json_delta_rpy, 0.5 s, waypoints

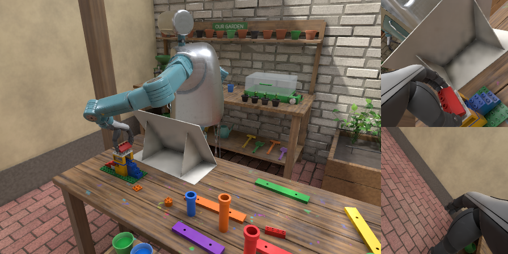R 97 -581 216, 0 0 -100, 97 -26 0, 96, tips 15 -12 123, 21 106 124, 4 106 125. L 317 415 149, 0 0 -100, 51 86 0, 57, tips 16 -10 125, 23 -82 125, 6 -82 125. Base. Camera -29 1377 654, 4 -92 -40, -100 -4 -2

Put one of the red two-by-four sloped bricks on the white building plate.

{"right": {"position": {"x": -0.1, "y": -0.1, "z": 0.1}, "thumb": {"thumb_x": 0.0, "thumb_y": 0.1, "thumb_z": 0.0}}, "left": {"position": {"x": 0.3, "y": -0.6, "z": -3.2}, "rotation": {"roll": 0.5, "pitch": 0.3, "yaw": -0.1}, "grip": 0.44, "thumb": {"thumb_x": 2.8, "thumb_y": -41.5, "thumb_z": -11.1}, "index": {"index_x": -1.4, "index_y": 22.0, "index_z": -3.9}, "middle": {"middle_x": -0.3, "middle_y": 21.9, "middle_z": -6.0}}, "base": {"forward": -0.1, "left": 0.0, "turn_left": 0.0}}
